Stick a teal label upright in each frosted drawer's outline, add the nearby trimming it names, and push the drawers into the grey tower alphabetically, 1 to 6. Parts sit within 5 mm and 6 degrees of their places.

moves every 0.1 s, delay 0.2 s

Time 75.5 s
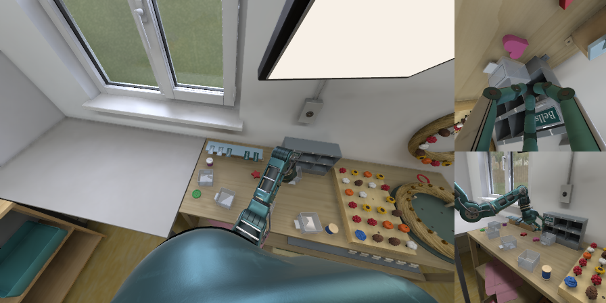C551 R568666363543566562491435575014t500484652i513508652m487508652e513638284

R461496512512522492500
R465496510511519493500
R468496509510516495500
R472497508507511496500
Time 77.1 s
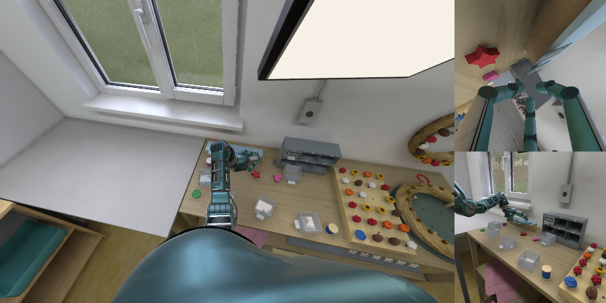C551 R537665373580541543511418557028t500477652i519511652m481511652e495635293

R502505511
R502501509
R501499505
R500500502
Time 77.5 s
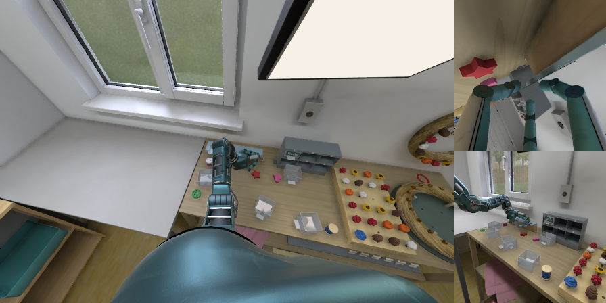C551 R538670378580544541512421560037t500473652i523514652m477514652e496630300

hold
hold
R500499499t500502500i498499500m502499500
R499499499t500504500i496498500m504498500
R499500498
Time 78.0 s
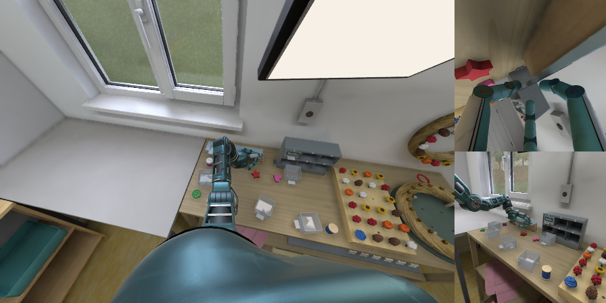C551 R538669379580544541512421560038t500473652i523514652m477514652e496630300

R499500498t500504500i496498500m504498500
R499500498t500504500i496498500m504498500
R500500498t500504500i496498500m504498500
R500500498t500504500i496498500m504498500
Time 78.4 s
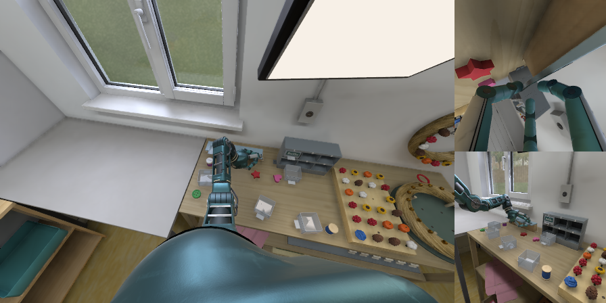C551 R538669379580544541512421560029t500477652i520511652m480511652e496630300

R500500498t500504500i496498500m504498500
R499500498t500504500i496498500m504498500
R499500497t500504500i496498500m504498500
Rt500504500i496498500m504498500
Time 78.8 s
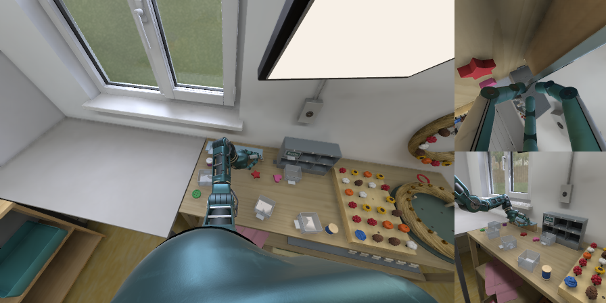C551 R538669378580544541512421560018t500483652i515509652m485509652e495631298

R500500498t500504500i496498500m504498500
R500500498t500504500i496498500m504498500
R500501498t500504500i496497500m504498500
Rt500504500i496497500m504497500
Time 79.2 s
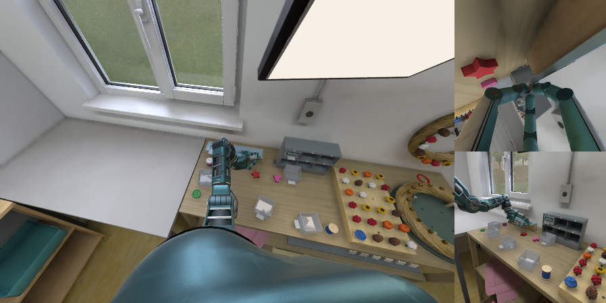C551 R538669377580544541512421560009t500487652i511506653m489506652e495632298

R499499500t500505500i495497500m504497500
R500497501501500500500t500503500m501500500
R501493502503500499500t500503498i496498497m503498497
R501490503504500499500
